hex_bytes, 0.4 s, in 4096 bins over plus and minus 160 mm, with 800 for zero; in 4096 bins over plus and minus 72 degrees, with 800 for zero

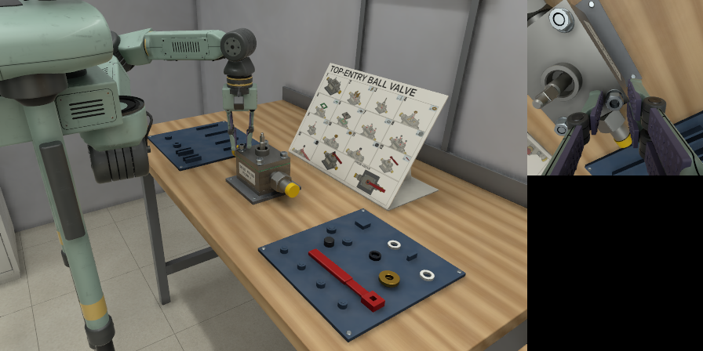R -59 418 1011, 0 100 0, -100 0 -1, 26. Base. Camera 534, 0 46 89, 100 0 0

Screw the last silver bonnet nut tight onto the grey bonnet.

7FA7E88018007FB2C0C94800800800
